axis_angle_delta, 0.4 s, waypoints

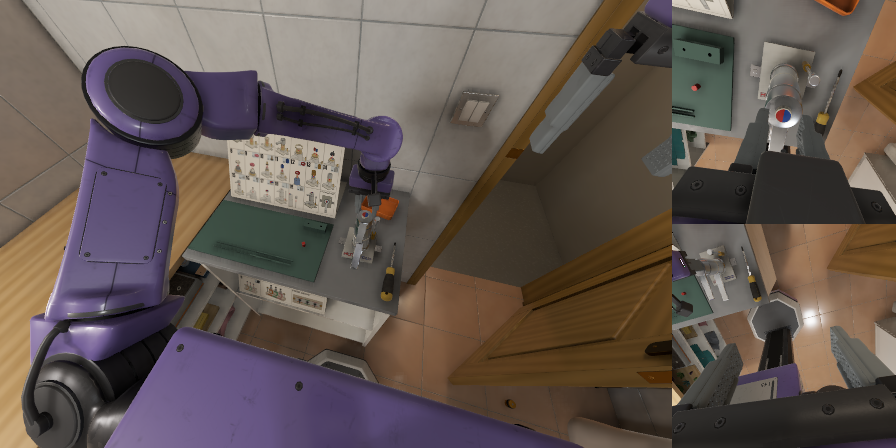R 374 -194 516, 0 0 -100, -10 -99 0, 94. L 508 32 193, 0 0 -100, -1 -100 0, 32. Base. Head 14 54. Camera 120 18 654, 56 14 -81, 25 -97 0

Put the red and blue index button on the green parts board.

right position: 0.0 0.0 0.0
left position: 0.0 0.0 -2.0; rotation: -0.47 -0.62 -0.63 0.1; gripper: 1.0
base: 0.0 0.0 0.0
head: -0.1 -0.1
